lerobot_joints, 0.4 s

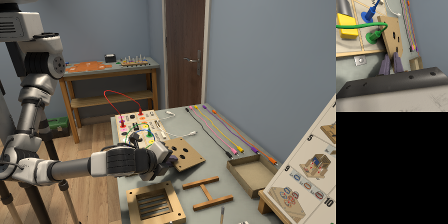R joints 116 46 -77 100 -82 75 -131, 614 -337 847, 72 46 -52, 58 0 81, 11. Torso joints 645. Base. Camera 455 -869 1285, 25 87 -43, 96 -28 -3
{"j1.pos": 116.0, "j2.pos": 46.2, "j3.pos": -76.7, "j4.pos": 100.2, "j5.pos": -82.4, "j6.pos": 75.2, "j7.pos": -131.0, "grip.pos": 10, "t1.pos": 645.4, "forward.pos": 0.0, "left.pos": 0.0, "turn_left.pos": 0.0}

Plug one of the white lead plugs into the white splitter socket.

{"j1.pos": 114.9, "j2.pos": 47.4, "j3.pos": -75.8, "j4.pos": 101.1, "j5.pos": -82.1, "j6.pos": 75.1, "j7.pos": -128.9, "grip.pos": 8, "t1.pos": 645.3, "forward.pos": 0.0, "left.pos": 0.0, "turn_left.pos": 0.0}
